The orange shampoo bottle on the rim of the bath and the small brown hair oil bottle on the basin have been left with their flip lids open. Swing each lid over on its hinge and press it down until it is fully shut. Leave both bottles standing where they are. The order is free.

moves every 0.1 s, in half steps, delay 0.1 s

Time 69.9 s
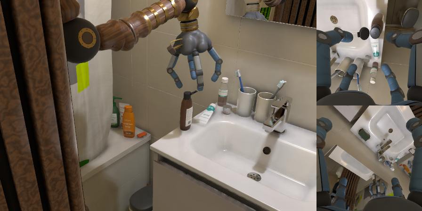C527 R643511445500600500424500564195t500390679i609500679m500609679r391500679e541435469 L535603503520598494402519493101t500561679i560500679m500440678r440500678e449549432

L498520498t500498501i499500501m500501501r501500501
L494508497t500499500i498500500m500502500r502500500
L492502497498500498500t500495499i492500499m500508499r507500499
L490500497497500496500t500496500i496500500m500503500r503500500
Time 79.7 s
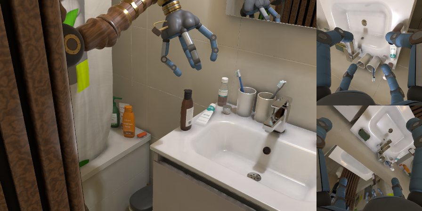C527 R643511445500600500424500564195t500390679i609500679m500609679r391500679e541435469 L532582490543586473409541487106t500563679i562500679m500438679r438500679e440552431

L516474443e507494477
L509484464e510496486
L502492484
hold
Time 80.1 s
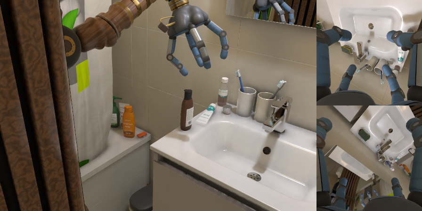C527 R643511445500600500424500564195t500390679i609500679m500609679r391500679e541435469 L536577479542587473409540487110t500565679i565500679m500436679r435500679e439551425

hold
hold
hold
hold
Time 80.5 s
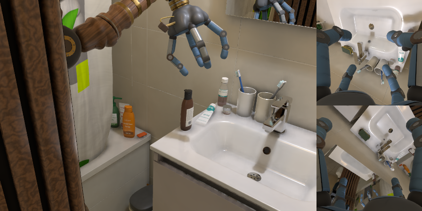C527 R643511445500600500424500564195t500390679i609500679m500609679r391500679e541435469 L535577479542586473409540487110t500565679i565500679m500436679r435500679e439551425

hold
hold
hold
hold
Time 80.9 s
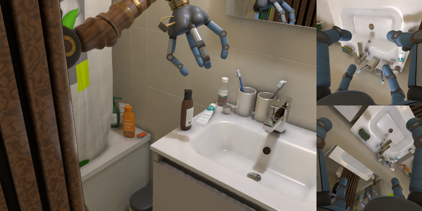C527 R643511445500600500424500564195t500390679i609500679m500609679r391500679e541435469 L535577479542586473409540487110t500565679i565500679m500436679r435500679e439551425

hold
hold
hold
hold
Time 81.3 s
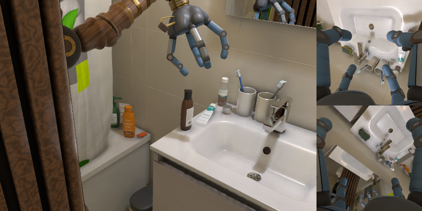C527 R643511445500600500424500564195t500390679i609500679m500609679r391500679e541435469 L535577479542586473409540487110t500565679i565500679m500436679r435500679e439551425

done
